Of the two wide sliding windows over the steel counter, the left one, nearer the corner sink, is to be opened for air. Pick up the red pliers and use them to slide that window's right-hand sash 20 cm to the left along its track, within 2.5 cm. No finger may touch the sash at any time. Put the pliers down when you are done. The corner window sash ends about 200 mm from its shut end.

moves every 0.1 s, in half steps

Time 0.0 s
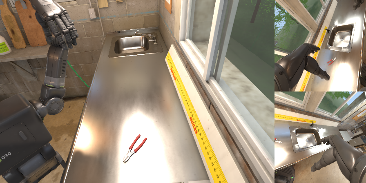C537 R399550332501600500573499432096t515488623i521606624m504606625r487607622l472604602e329558330 L429550390500600500426500568096t515512623i521394624m504394625r487393622l472396602e402565449

R501500496 L501498496
Lm500502500
Li498500500m500519499r500511501l500502501
Li496500500m500544485r500542494l502524507
Li495500500m501555462r502564467l506554496
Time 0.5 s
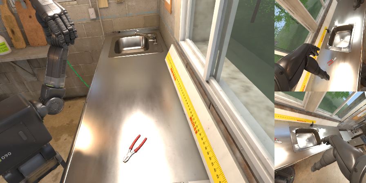C537 R399550332501600500573499432096t515488623i521606624m504606625r487607622l472604602e329558330 L429550390500600499426500568086t515512623i518395624m504427618r487422620l473410608e402565449

Lm502541456r503551448l507561468
Li498500500m502518469l505539455
Lm501504487l501511465
Lm500501493l500499483
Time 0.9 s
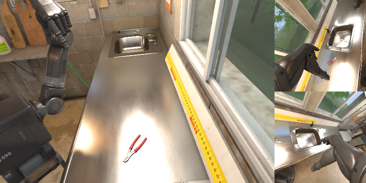C537 R399550332501600500573499432096t515488623i521606624m504606625r487607622l472604602e329558330 L429550390500600499426500568072t515512623i516395624m506456579r490460571l478461564e402565449

Li500501500r500500495
L501504496t500494501i500506501l501500497
L506510495t500489501i500511501
L513522495t500488501i500514498
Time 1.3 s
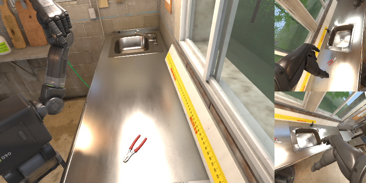C537 R399550332501600500573499432096t515488623i521606624m504606625r487607622l472604602e329558330 L429552390500600499426500568059t515504624i516404625m506457575r490460567l479461560e403566450

L521534495t500489499i499514492
L531552494500502500500t500489494i500514485
L541568494t500487485i501512485
L551582493500502500500t500489484i500503492
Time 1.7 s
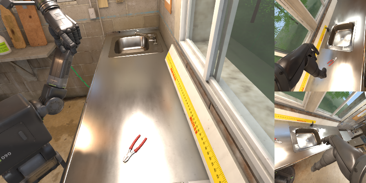C537 R399550332501600500573499432096t515488623i521606624m504606625r487607622l472604602e329558330 L436563390500600500427500568033t516488615i516423609m506457575r490460567l479461560e408571456

L555592494499504502500t500496491i501502497
L556598492t500498496i500499500
L557600490t500497500i501504499m500500499r500499499l500500499
L557600490500502500500t500498498i500501499
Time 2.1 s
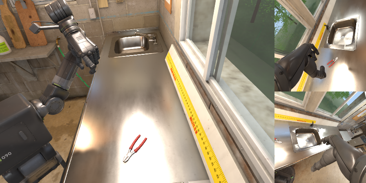C537 R399550332501600500573499432096t515488623i521606624m504606625r487607622l472604602e329558330 L447583389499600499428500570028t516484608i516424608m506457574r490460566l479461559e417583463

L556600492500504500500t500496498i500504498
L555600494t501491497i501508497m501500497r500500497l500500498
L557600495500502500500t500500499i500501500m501500500r500500501l500500501
L555602494i499497501m500500501l500500501
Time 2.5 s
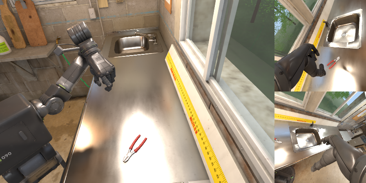C537 R399550332501600500573499432096t515488623i521606624m504606625r487607622l472604602e329558330 L458603388499600499430500571022t516479606i517428606m507457573r490460565l479461559e425596468

L552604494r500500502
L547604495500496500500
L542604495500494500500t500501500e532586510
L539606495501492498500
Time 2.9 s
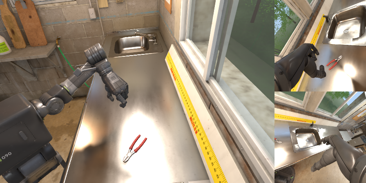C537 R399550332501600500573499432096t515488623i521606624m504606625r487607622l472604602e329558330 L468624388499600499428500569027t516482606i516424607m506457574r490460566l479461560e431611471

L537608496501490498500
L534608499501490498500
L534610499501490498500
L534610499501490498500
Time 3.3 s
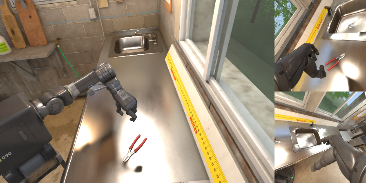C537 R399550332501600500573499432096t515488623i521606624m504606625r487607622l472604602e329558330 L475647388500600499423500564027t516482606i516424607m506457574r490460566l479461560e435629472

L534608496501488498500
L531604497501488498500
L530594499501490498500e492564502
L524578500500492500500e491546499
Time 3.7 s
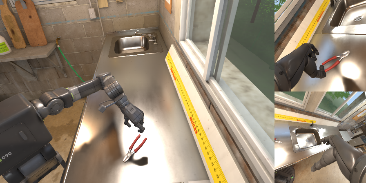C537 R399550332501600500573499432096t515488623i521606624m504606625r487607622l472604602e329558330 L481667388500600500419500559027t516482606i516424607m506457574r490460566l479461560e436645471

L520564499500494500500
L514544497501496498500
L509530497
L504514498
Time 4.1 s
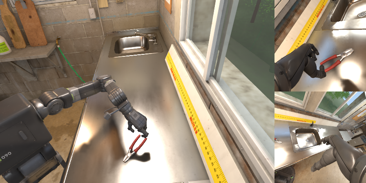C537 R399550332501600500573499432096t515488623i521606624m504606625r487607622l472604602e328557329 L484675388500600500418500557027t516482606i516424607m506457574r490460566l479461560e434649471

L501504498500498500500
L499498497
hold
hold
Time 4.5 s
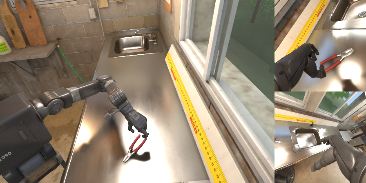C537 R399550332501600500573499432096t515488623i521606624m504606625r487607622l472604602e328557329 L484676388500600500417500556027t516482606i516424607m506457574r490460566l479461560e434650471

L499498497
hold
L499498497
L499496494
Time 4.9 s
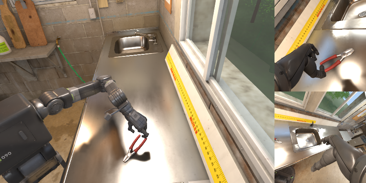C537 R399550332501600500573499432096t515488623i521606624m504606625r487607622l472604602e329557329 L484676388500600500417500556027t516482606i516424607m506457574r490460566l479461560e434650471

hold
hold
hold
L494506491
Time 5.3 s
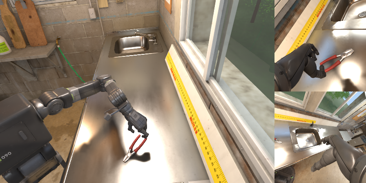C537 R399550332501600500573499432096t515488623i521606624m504606625r487607622l472604602e329557329 L484676388500600500417500556027t516482606i516424607m506457574r490460566l479461560e435649471

L487514479
L479526467
L475532459e513394499
L470540455e515344486
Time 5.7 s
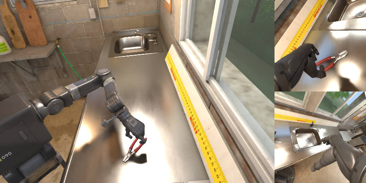C537 R399550332501600500573499432096t515488623i521606624m504606625r487607622l472604602e329558330 L480681382501600500417500556027t516482606i516424607m506457574r490460566l479461560e436639471

L468546454
L470550455
L481546468
L490540483
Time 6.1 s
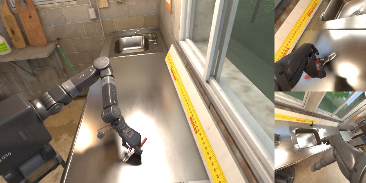C537 R399550332501600500573499432096t515488623i521606624m504606625r487607622l472604602e329558330 L476691375500600501417500556027t516482606i516424607m506457574r490460566l479461560e441617463

L496536495
L498530499
L500520500
L498514499i500499501
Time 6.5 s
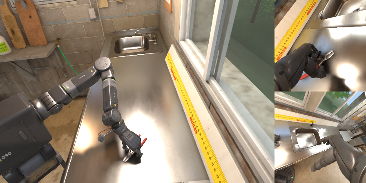C537 R399550332501600500573499432096t515488623i521606624m504606625r487607622l472604602e329558330 L475695375501600500417501556027t515482606i516424607m506457574r490460566l479461560e442618461

Lt501500500
L501514498
hold
Lt502501501
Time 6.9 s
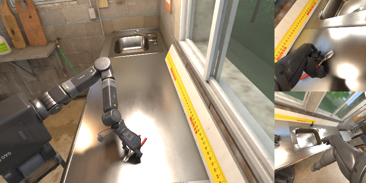C537 R399550332501600500573499432096t515488623i521606624m504606625r487607622l472604602e329558330 L475695375501600500417501556026t515482606i516424607m506457574r490460566l479461560e442618461

hold
L500508500
L500504500
Lt502502501i500498502
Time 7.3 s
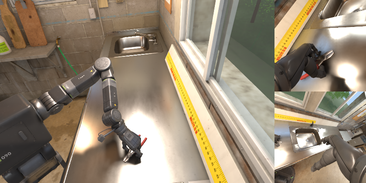C537 R399550332501600500573499432096t515488623i521606624m504606625r487607622l472604602e330558330 L475695375500600500417500556027t516482607i517425607m506457574r490460566l479461560e442618461

Li499498502
L498504499
Lt501501500
hold
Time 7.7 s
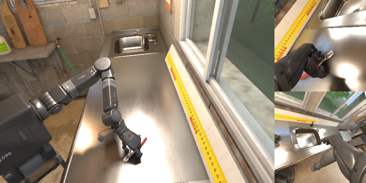C537 R399550332501600500573499432096t515488623i521606624m504606625r487607622l472604602e329558330 L475695375501600500417501556027t517483607i516425608m506457574r490460566l479461560e442618461

Lt500494500i500505501
Lt500495500i500505500
Lt500497500i501505500
L498504499t500502500i501505500
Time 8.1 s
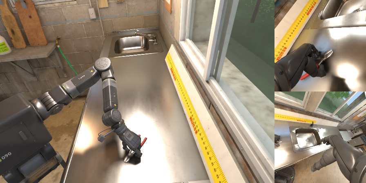C537 R399550332501600500573499432096t515488623i521606624m504606625r487607622l472604602e329558330 L475695375501600500417501556022t517479606i517429607m506457574r490460566l479461560e442618461

Li501505500
Li500505500
Li500504500
Li500500501
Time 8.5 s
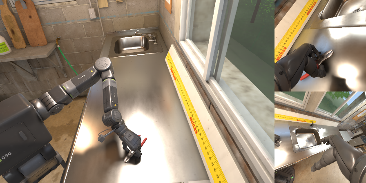C537 R399550332501600500573499432096t515488623i521606624m504606625r487607622l472604602e329558330 L476695375500600500417500556021t517481606i517434607m506457574r490460566l479461560e442618461

Lt500493499i501506498m500500499r500500499l500500499
Lt501485496i502512494m500500497r500500497l500500497
Lt501479493i503518490l501500497
Li503517491m500500497r500500497
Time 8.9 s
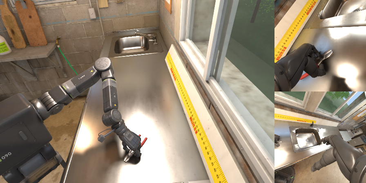C537 R399550332501600500573499432096t515488623i521606624m504606625r487607622l472604602e329558330 L475695375500600500417500556015t517476605i518436606m506457571r490460564l479461557e442618461

Lt502481494i504519491m500500497r500500497l501499498
Lm500500497l500500498
Lm500500497r500500497l500500498
Lm500500497r500500497l500500498
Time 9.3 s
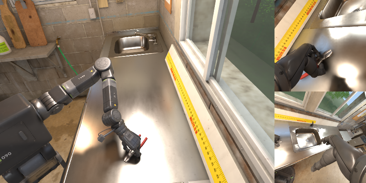C537 R399550332501600500573499432096t515488623i521606624m504606625r487607622l472604602e329558330 L475695375500600500417500556014t517475606i518435607m506456568r491460560l479461555e442618461

L501502498
Lm500500497r499499497l500499498
L502498497498498499500
L506494495494494498500
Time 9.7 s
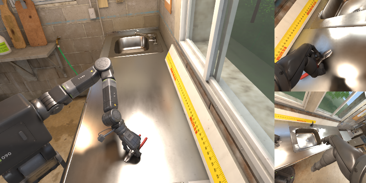C537 R399550332501600500573499432096t515488623i521606624m504606625r487607622l472604602e329558330 L475695375500600499417501555014t517475607i517435607m506456564r490459557l479460552e442618461

L514484490488486497500m500499498r500499499l500499499
L518474488482478495500t501487494i503517492r500499499
L521466487477472494500t500491496i502513494m500499498r500499498l500499498
L521462490476470493500t500493497i502512495
